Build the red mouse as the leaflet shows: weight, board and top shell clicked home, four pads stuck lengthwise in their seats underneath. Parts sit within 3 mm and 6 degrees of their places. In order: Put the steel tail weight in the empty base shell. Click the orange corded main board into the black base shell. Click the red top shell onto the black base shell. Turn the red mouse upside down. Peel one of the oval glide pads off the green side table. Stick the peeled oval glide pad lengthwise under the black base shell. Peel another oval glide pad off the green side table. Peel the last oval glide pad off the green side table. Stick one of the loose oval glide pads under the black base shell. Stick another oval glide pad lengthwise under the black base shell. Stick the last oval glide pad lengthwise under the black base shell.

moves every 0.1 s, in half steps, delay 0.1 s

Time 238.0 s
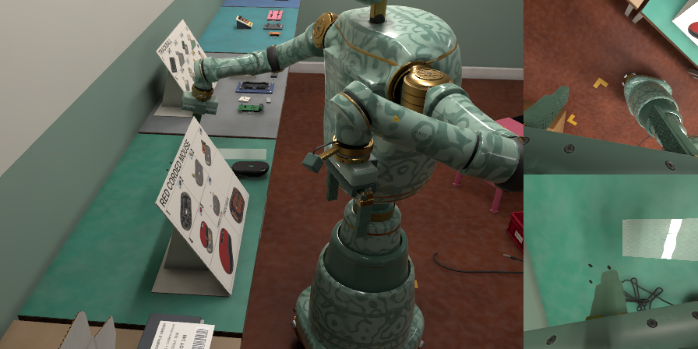C532 R443693634474597496595526516000e512649684 L540640447500600500470500595110e608607439

R443564463500516502500
R464578477500516504500
R485570491500512504500
R498550502500508502500
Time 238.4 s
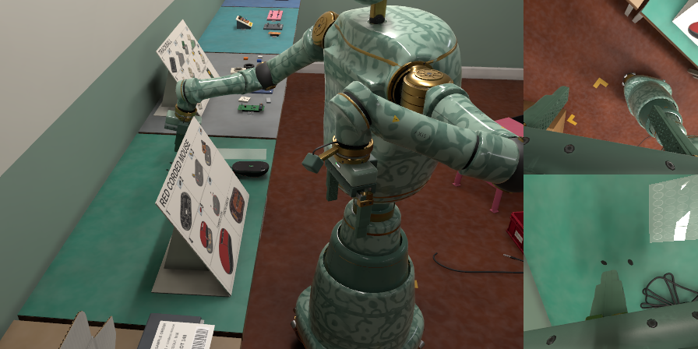C532 R429708624473596499596527504000e504658668 L540640447500600500470500595110e608607439

R504528504
hold
hold
hold
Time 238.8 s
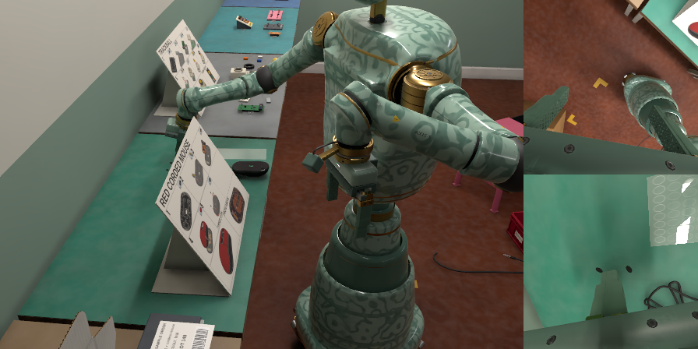C532 R430713624473596500596527502000e505660666 L540640447500600500470500595110e608607439

hold
hold
R502498502
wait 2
R500506496500496500500
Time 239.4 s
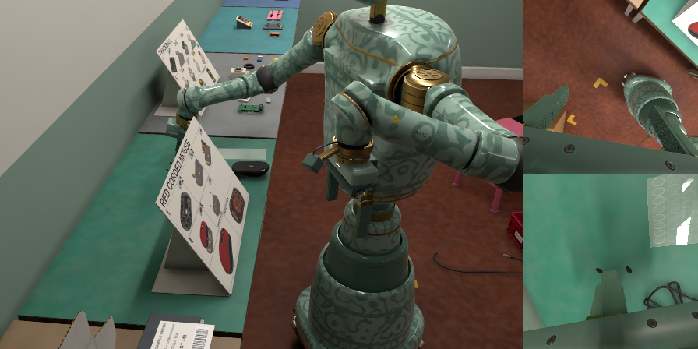C532 R430712625473596500596527501000e506660666 L540640447500600500470500595110e608607439

R500510494500490500500
R501516492500488500500
R500518494500488500500
R500518496
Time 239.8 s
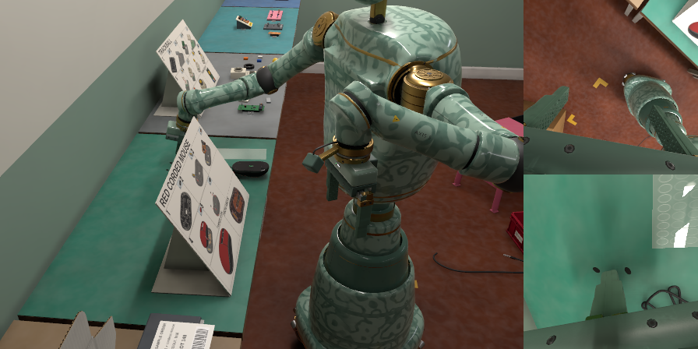C532 R430715623473596498596527508000e506660666 L540640447500600500470500595110e608607439

R500516500
hold
hold
hold
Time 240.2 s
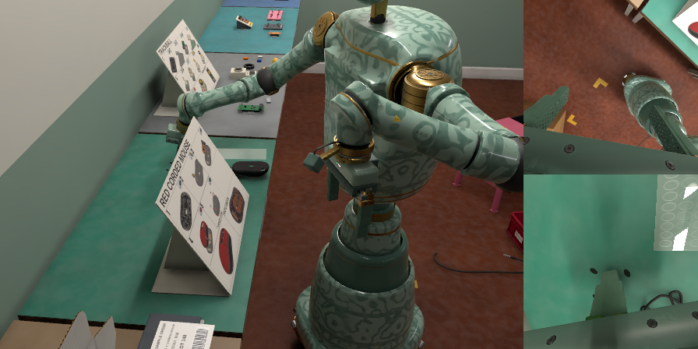C532 R430717623472596497596528510000e506661665 L540640447500600500470500595110e608607439

R504506500
R506506500
R510506501
R512506501
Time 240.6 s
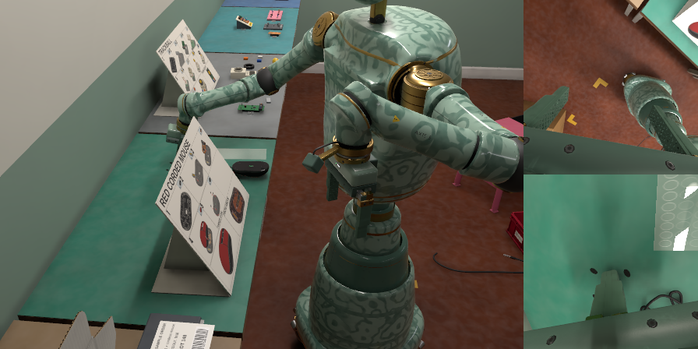C532 R430717623472596497595528510000e506661665 L540640447500600500470500595110e608607439

R514506501500498498500
R514506501
R512506501
R512506501
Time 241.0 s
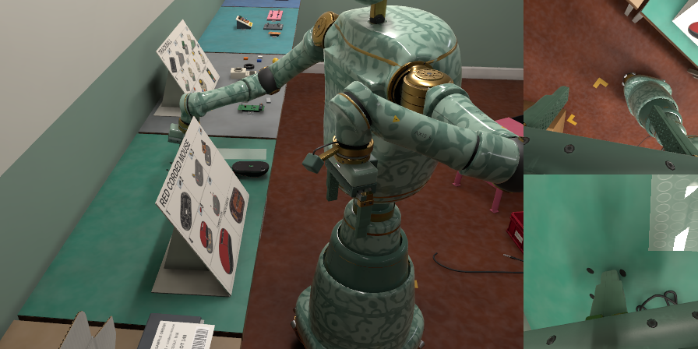C532 R431717623472596497595529510000e507661667 L540640447500600500470500595110e608607439

R514506501e508508499
R514506501
R514506501
R512506501
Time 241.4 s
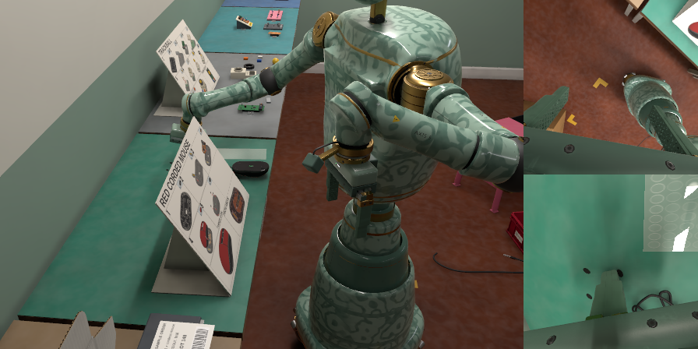C532 R433717623472596497595529510000e509662667 L540640447500600500470500595110e608607439

R514506503
R514506503
R516506501
R516506501
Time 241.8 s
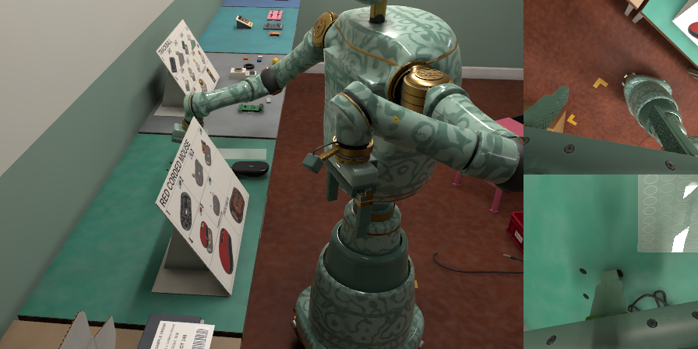C532 R434717623472596497595528510000e509662668 L540640447500600500470500595110e609607439

R518506501
R520506504
R522506504
R522506504
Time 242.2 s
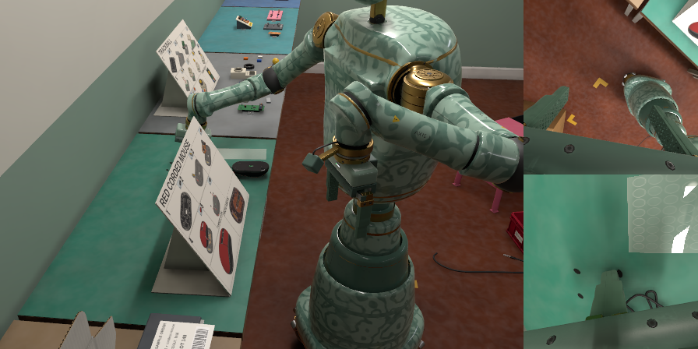C532 R437717624472596497595529510000e511662670 L540640447500600500470500595110e608607439

R520506502
R518506501
hold
hold
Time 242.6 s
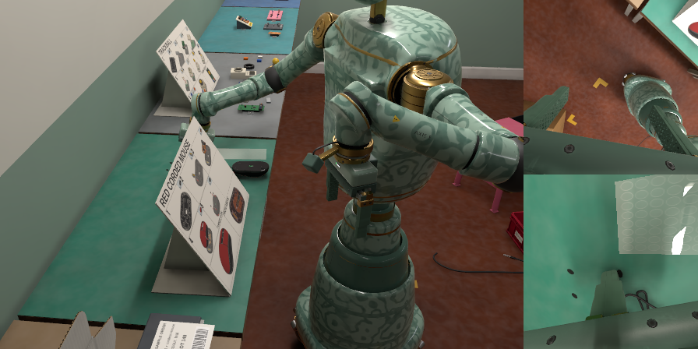C532 R440717624472596497595529510000e513662672 L540640447500600500470500595110e608607439

hold
hold
hold
R510506503500504494500
R514506503501508490500
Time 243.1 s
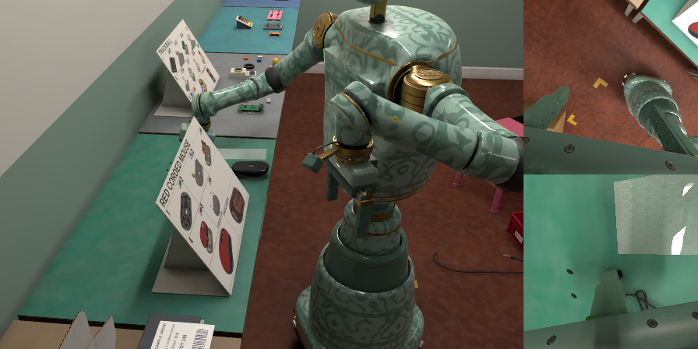C532 R440717624472596497595528510000e513662672 L540640447500600500470500595110e608607439

R514508503
R516506503502506496500
R522506504502510498500
R524506502500512498500
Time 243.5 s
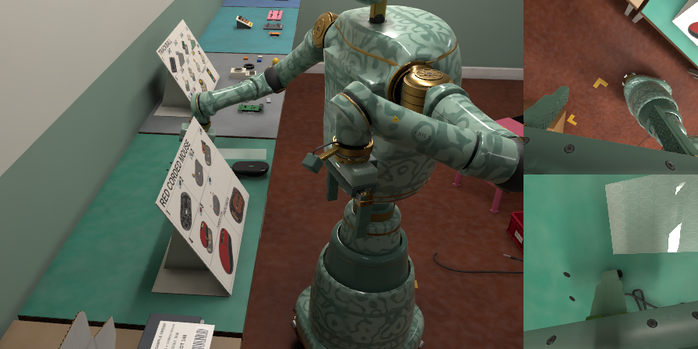C532 R441717624475597499597525505000e512662671 L540640447500600500470500595110e608607439

R528506502500512498500
R530506502500510498500
R532506501500508498500
R534506499500506498500
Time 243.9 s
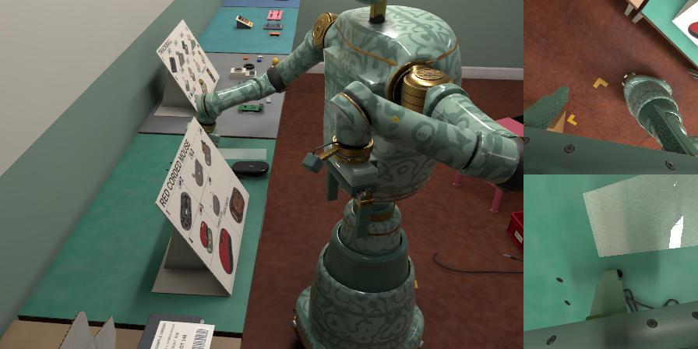C532 R446717625475597501597525497000e515662673 L540640447500600500470500595110e608607439

R534506499500504498500
R534508499500504498500
R534508499
R534508499500502496500
